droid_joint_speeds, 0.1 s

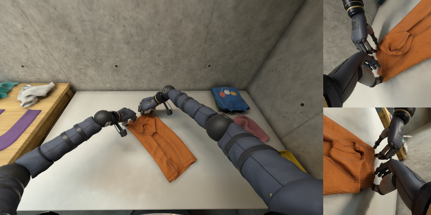R joints 60 -1 -65 38 93 -55 -92, 626 90 34, 27 16 -95, -27 96 8, 30, tips 15 24 124, 21 69 125, 4 69 125, -12 70 122, -27 72 109. L joints 31 45 -51 102 37 -48 3, 552 186 33, 20 10 -97, -75 66 -9, 30, tips 15 -24 125, 21 -69 125, 4 -69 125, -12 -70 122, -28 -72 109. Torso joints 719. Base. Head 0 49. Camera 129 0 648, 66 0 -75, 0 -100 0

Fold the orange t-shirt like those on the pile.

[0.15, -0.10, -0.55, -0.31, 0.54, 0.19, -0.17, 0.69, 0.000, 0.000, 0.000, 0.000, 0.000, 0.000, 0.000, 0.000, 0.000, 0.000, 0.000, 0.000, 0.000, 0.000, 0.000, -0.02, -0.01, -0.03, -0.17, 0.17, 0.15, -0.11, 0.69, 0.000, 0.000, 0.000, 0.000, 0.000, 0.000, 0.000, 0.000, 0.000, 0.000, 0.000, 0.000, 0.000, 0.000, 0.000, 0.000, 0.000, 0.000, 0.00, 0.00, 0.00]
